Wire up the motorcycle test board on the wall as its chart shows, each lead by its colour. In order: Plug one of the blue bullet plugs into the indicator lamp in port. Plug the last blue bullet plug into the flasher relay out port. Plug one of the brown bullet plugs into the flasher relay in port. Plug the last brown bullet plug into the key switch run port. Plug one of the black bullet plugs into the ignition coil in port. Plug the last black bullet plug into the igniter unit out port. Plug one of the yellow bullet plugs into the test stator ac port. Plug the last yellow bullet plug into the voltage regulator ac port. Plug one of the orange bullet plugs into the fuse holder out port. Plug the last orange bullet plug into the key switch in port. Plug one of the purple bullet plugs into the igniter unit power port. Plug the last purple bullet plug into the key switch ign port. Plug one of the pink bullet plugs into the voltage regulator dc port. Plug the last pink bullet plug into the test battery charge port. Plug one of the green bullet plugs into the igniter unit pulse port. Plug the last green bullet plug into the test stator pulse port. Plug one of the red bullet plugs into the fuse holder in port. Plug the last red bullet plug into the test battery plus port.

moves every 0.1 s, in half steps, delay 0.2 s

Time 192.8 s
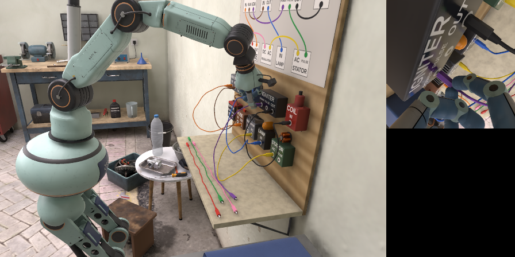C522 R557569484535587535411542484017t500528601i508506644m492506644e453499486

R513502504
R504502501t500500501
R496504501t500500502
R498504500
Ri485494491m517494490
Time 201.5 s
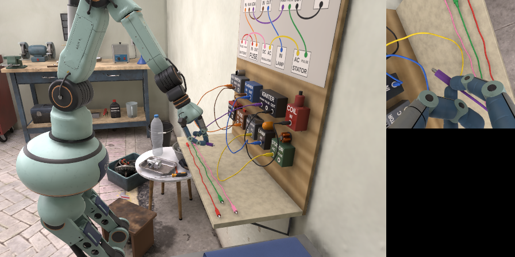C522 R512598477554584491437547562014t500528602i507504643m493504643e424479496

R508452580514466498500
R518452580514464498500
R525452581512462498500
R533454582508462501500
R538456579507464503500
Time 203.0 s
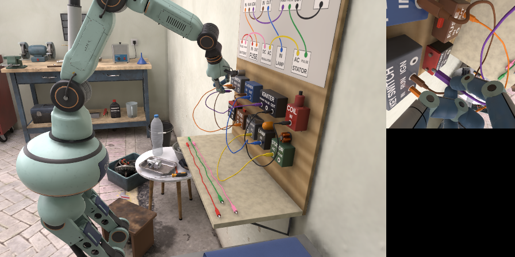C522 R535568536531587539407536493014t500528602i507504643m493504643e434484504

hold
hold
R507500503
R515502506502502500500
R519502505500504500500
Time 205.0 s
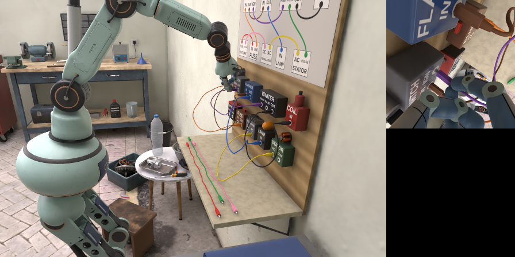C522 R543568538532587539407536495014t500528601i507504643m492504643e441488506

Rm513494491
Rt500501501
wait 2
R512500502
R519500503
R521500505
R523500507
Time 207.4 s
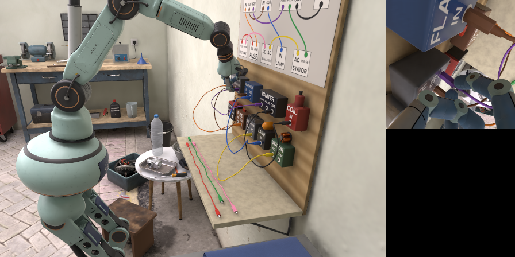C522 R546568539532586539407536495024t500528600i513509643m486509642e442489506

Ri499498503m502498503
Rm502498502
Ri499499501
hold
hold
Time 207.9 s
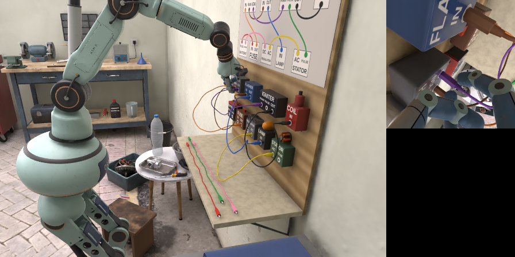C522 R545568539532586539407537495027t500529602i516509647m485509647e442489506

R486488490500502500500
R468480479
R450490467502504498500
R440510463503504495500
R430522468501492496500
R423526475495480497500
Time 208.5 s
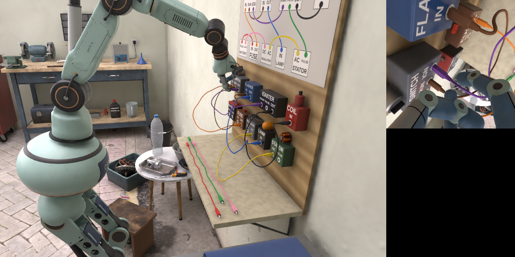C522 R537566534534586539408538498026t500529602i515509647m485509647e432483503

R425524485491472495500
R430524493491468495500
R439530497491466497500
R447536498492464499500
R457540498492464499500
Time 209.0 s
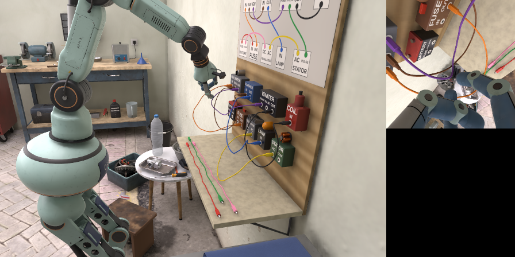C522 R518573529530586542412542476026t500529602i515509647m485509647e422478502

R462544500494464499500
R464550502496464499500
R468554503496466501500
R472556502498466500500
R472558502498464500500
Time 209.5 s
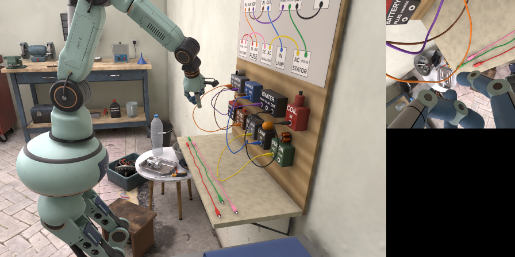C522 R506585529517588544426541446026t500529602i515509647m485509647e425480502

R472558500500464500500
R474560502502464500500
R476560502504466499500
R476560502504466497500
R478558501506466497500
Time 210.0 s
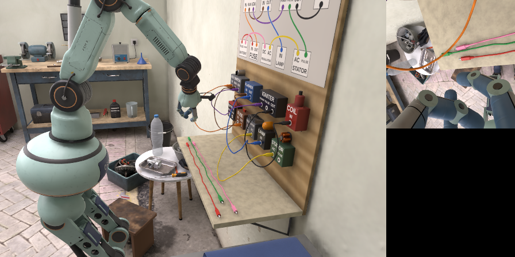C522 R498601530501588547449541425026t500529602i515509647m485509647e437485501

R482554503506466497500
R493550505507466493500
R499548506509466491500
R507544507508468489500
R513538508508468487500
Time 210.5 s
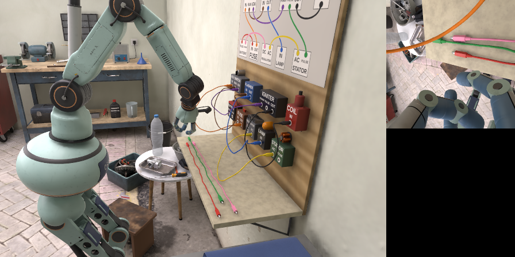C522 R493616531489586550477547415026t500529602i515509647m485509647e449494501

R524530509507470483500
R532526509507472481500
R538518510507478483500
R538510510505482483500
R529504508504486485500
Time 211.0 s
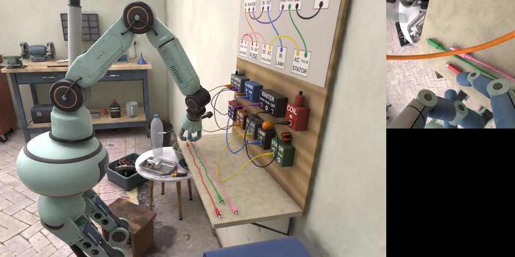C522 R499625534486584553509554416026t500529602i515509647m485509647e458503501

R521502505502490490500
R512502502
hold
hold
hold
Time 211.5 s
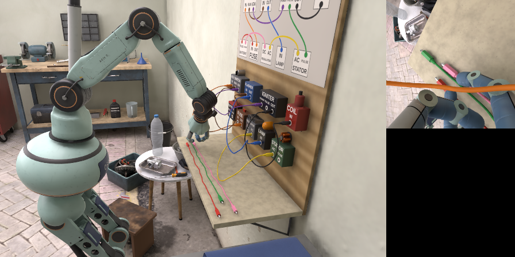C522 R506626535489584554522555419026t500529602i515509647m485509647e460505502

R499508508502498502500
R500518514502494502500
R500524514500494502500
R500526512501498504500
R501524506501500504500
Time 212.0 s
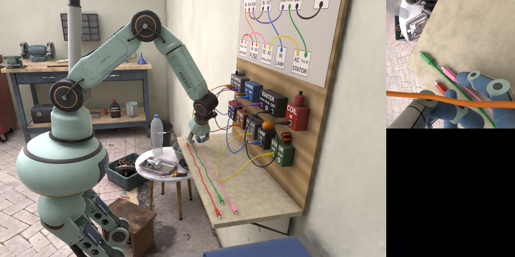C522 R505630537486583554524556420026t500529602i515509647m485509647e462508503

R500522502
R500512500500500502500
hold
Ri499503500
Ri499504501
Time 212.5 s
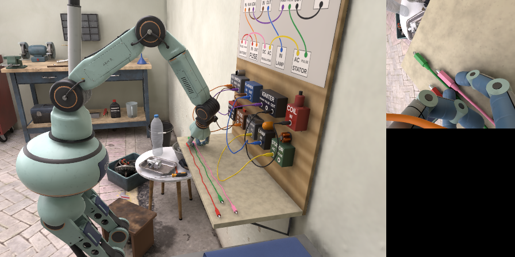C522 R506633538484582554523557421025t500529602i515507646m486506645e465511503

Rm510497499
Ri490496499m515494493
Ri485493492m515494492
Rm511494492
Rm516494489
Ri492499495
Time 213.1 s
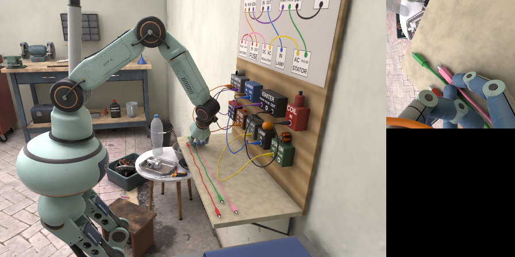C522 R506634538484582554523557421014t500529602i509503645m494501643e465512503

Ri492501496
Rm515497490
Rt500499498
hold
hold
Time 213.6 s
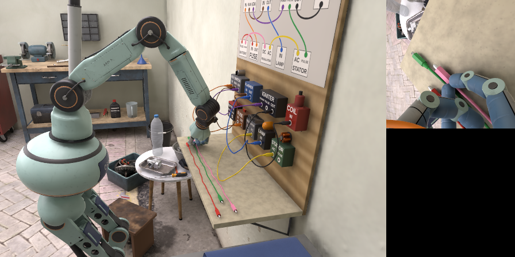C522 R505634538484582554523557421013t500529602i510501643m495499642e465511503

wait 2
R498492498
R496484499
R494480499
R492480499
R494488499
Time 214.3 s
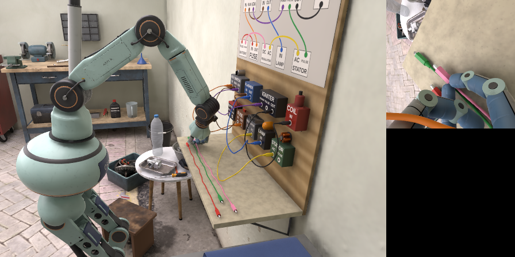C522 R505632538484582554523557421013t500528600i510501643m495500642e463509503

R498496498
hold
hold
R498484498498502500500
R491468495498506500500
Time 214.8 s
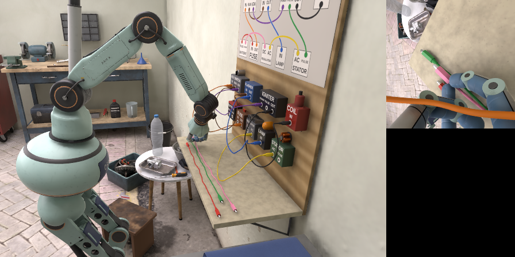C522 R504629538484582554523557421013t500528600i510501643m495500642e462508503

R482466491497514505500
R476474486493522509500
R471478482492528513500
R466480479494530515500
R465472473496532511500
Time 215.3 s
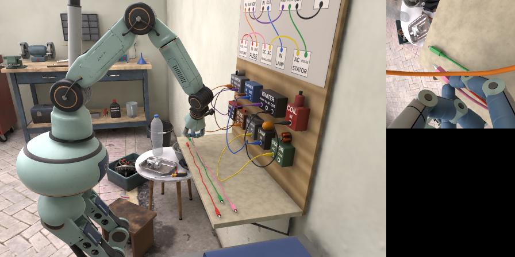C522 R499622535488584553506554416013t500528600i510501643m495500642e455499502

R467464469494534503500
R467456469495534497500
R469450468497534492500
R473448470496532486500
R477450469495530483500
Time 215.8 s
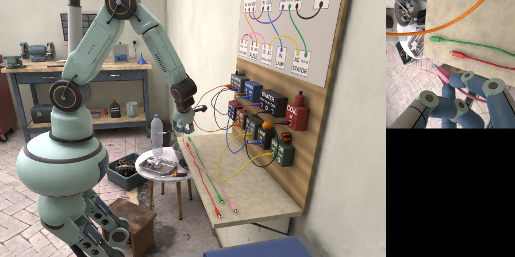C522 R491611527504586552479551417013t500528600i510501643m495500642e438486499

R486456472493530483500
R498464472493530483500
R512476476491528483500
R527484478490530485500
R541494479490530487500
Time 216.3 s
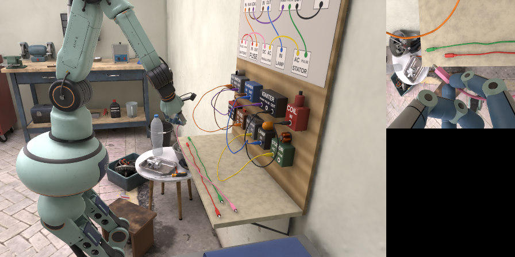C522 R489600518532585541464551422013t500528600i510501643m495500642e418477500

R554502480488532488500
R566512484487532492500
R575520486487532494500
R583524487485532494500
R585522487485532496500
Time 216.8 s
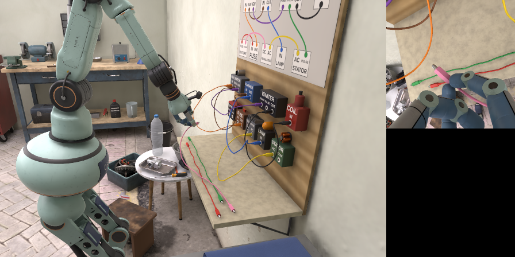C522 R505602513549585520446547430012t500528600i510501643m495500642e423479501

R587516489488534498500
R588510491490534498500
R588502491490534500500
R582496492492532499500
R572490493496528499500
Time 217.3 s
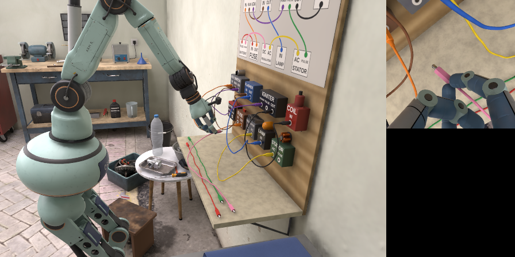C522 R528607508552585494427541445012t500528600i510501643m495500642e439487506

R562486495500526498500
R544484497500520498500
R532486497500514498500
R518492499
hold
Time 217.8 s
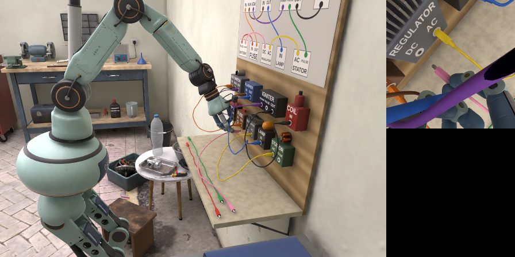C522 R542604507550585483417541462012t500528600i510501643m495500642e446493508

hold
hold
R507502503
R513504506498500502500
R515504508499502504500
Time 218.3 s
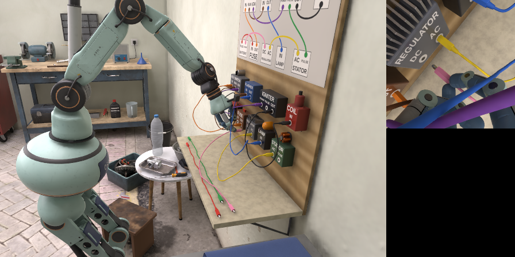C522 R543604507550585482417541462012t500528600i510501643m495500642e447493508

R515502508
R513500504500500502500
R512500502
R512500502
R512500502
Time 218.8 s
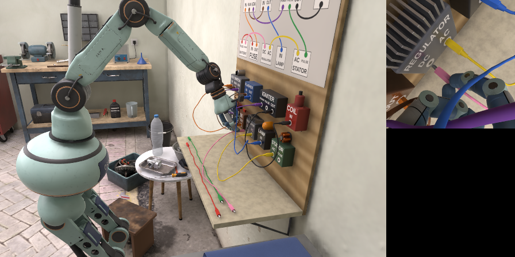C522 R547604508548586482416539462012t500528600i510501643m495500642e450496509

R513498504
R513496504
R510498502
hold
hold
